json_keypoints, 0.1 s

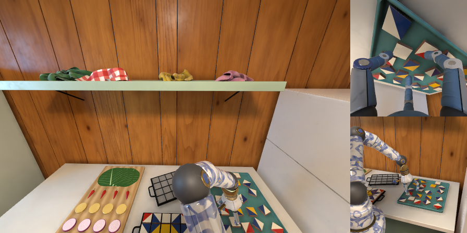R 485 -132 63, 9 -26 -96, 100 3 9, 76, tips 0 -46 147, 40 23 146, -39 23 146. Base. Camera 33 155 767, 94 3 -35, 4 -100 0
{"arm": {"points": [473.7, -101.6, 178.9, 437.1, -133.5, 59.2, 532.3, -130.9, 67.5], "thumb": [0.0, -45.9, 147.0], "index": [39.5, 23.1, 146.4], "middle": [-39.5, 23.1, 146.4]}, "base": [0.0, 0.0, 0.000]}

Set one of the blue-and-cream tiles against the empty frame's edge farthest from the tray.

{"arm": {"points": [487.9, -94.2, 178.5, 444.6, -121.0, 59.8, 539.1, -133.2, 66.5], "thumb": [0.0, -45.1, 146.6], "index": [39.6, 23.2, 146.4], "middle": [-39.5, 23.2, 146.4]}, "base": [-0.1, 0.1, 0.000]}
